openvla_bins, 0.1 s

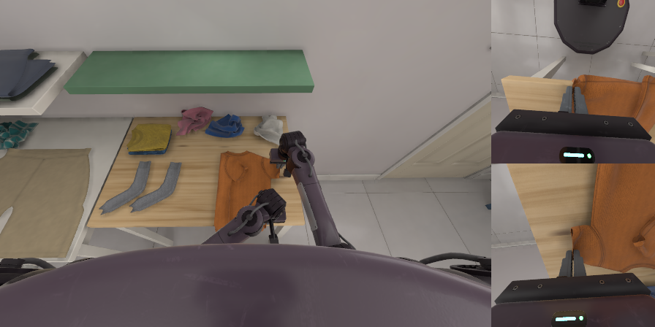R 148 9 784, -2 38 92, -100 -1 -2, 3. L 77 218 680, 3 51 86, -100 2 2, 4. Base. Head 0 58. Camera 719, 0 -53 -85

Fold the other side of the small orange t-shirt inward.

125 125 122 133 131 126 0 126 127 126 130 132 126 14 128 128 128 128 128
